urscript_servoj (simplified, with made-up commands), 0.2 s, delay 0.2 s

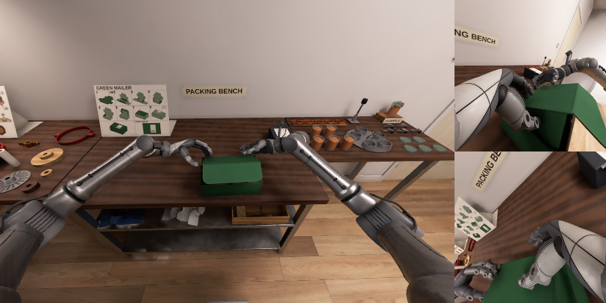R joints 37 38 -30 97 77 -55 83, 698 -89 898, -16 96 -25, 82 -1 -57, 80, tips 11 3 134, 25 99 136, 6 99 135, -11 99 131. L joints 40 46 -37 99 105 -44 12, 638 80 905, -33 -75 -57, -85 50 -18, 52, tips 13 -17 134, 25 -85 135, 7 -85 136, -12 -82 131. Torso joints 679. Base. Camera 140 -2 1386, 75 -2 -66, -3 -100 0
right: servoj([0.6441, 0.6676, -0.5204, 1.6938, 1.3446, -0.9556, 1.4568])
right: rq_move(58)
right: set_thumb([0.011, 0.003, 0.134])
right: set_index([0.025, 0.099, 0.136])
right: set_middle([0.006, 0.099, 0.135])
right: set_ring([-0.011, 0.099, 0.131])
left: servoj([0.6936, 0.8107, -0.6402, 1.7277, 1.8355, -0.7637, 0.2142])
left: rq_move(127)
left: set_thumb([0.013, -0.017, 0.134])
left: set_index([0.025, -0.085, 0.135])
left: set_middle([0.007, -0.085, 0.136])
left: set_ring([-0.012, -0.082, 0.131])
set_torso([0.679])
set_base([0.000, 0.000, 0.0000])

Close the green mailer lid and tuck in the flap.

right: servoj([0.6424, 0.6707, -0.5187, 1.6997, 1.3447, -0.9569, 1.4598])
right: rq_move(59)
right: set_ring([-0.012, 0.099, 0.131])
left: servoj([0.6951, 0.8102, -0.6439, 1.7261, 1.8352, -0.7661, 0.2205])
left: rq_move(126)
left: set_thumb([0.013, -0.016, 0.134])
left: set_index([0.025, -0.086, 0.135])
left: set_middle([0.007, -0.086, 0.136])
left: set_ring([-0.012, -0.085, 0.132])
set_base([0.000, 0.000, -0.0003])
